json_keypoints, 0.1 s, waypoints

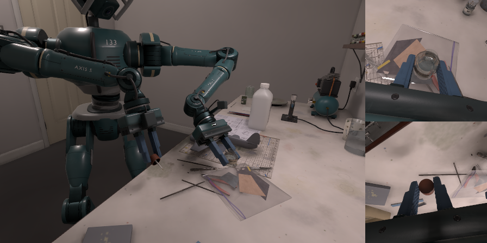R 496 150 88, 39 21 -90, -48 88 -1, 26. L 529 367 69, 79 28 -55, 33 -95 -1, 38. Camera 979 82 370, -89 28 -35, 29 96 3
{"right": {"points": [449.9, 124.7, 196.2, 507.4, 129.7, 88.6, 485.4, 169.5, 88.2]}, "left": {"points": [433.8, 333.7, 134.2, 538.1, 339.4, 68.4, 519.3, 394.2, 68.8]}}

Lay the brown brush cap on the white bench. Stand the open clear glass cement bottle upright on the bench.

{"right": {"points": [443.8, 133.7, 174.1, 501.6, 158.6, 71.4, 490.6, 175.7, 71.4]}, "left": {"points": [427.9, 353.2, 132.1, 520.4, 394.5, 66.9, 510.6, 411.9, 67.2]}}
